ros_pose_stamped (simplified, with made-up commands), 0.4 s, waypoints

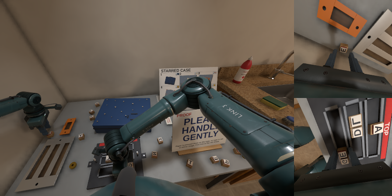R 293 57 32, 0 0 -100, 100 -1 0, 35. L 535 482 56, -5 18 -98, -96 -27 0, 38. Base. Camera 114 -14 549, 77 -12 -62, -16 -99 0
right_pose: {position: {x: 0.2928, y: 0.0568, z: 0.0323}, orientation: {x: 0.709, y: 0.705, z: -0.001, w: 0.000}}
right_gripper: {position: 0.0347}
left_pose: {position: {x: 0.5349, y: 0.4819, z: 0.0557}, orientation: {x: -0.793, y: 0.602, z: 0.074, w: 0.056}}
left_gripper: {position: 0.0376}
base: {forward: 0.0000, left: 0.0000, turn_left: 0.000}

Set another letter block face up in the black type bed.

right_pose: {position: {x: 0.2925, y: 0.0558, z: 0.0450}, orientation: {x: 0.716, y: 0.698, z: -0.001, w: 0.001}}
left_pose: {position: {x: 0.5349, y: 0.4819, z: 0.0559}, orientation: {x: -0.793, y: 0.602, z: 0.074, w: 0.056}}
base: {forward: -0.0001, left: 0.0000, turn_left: 0.000}
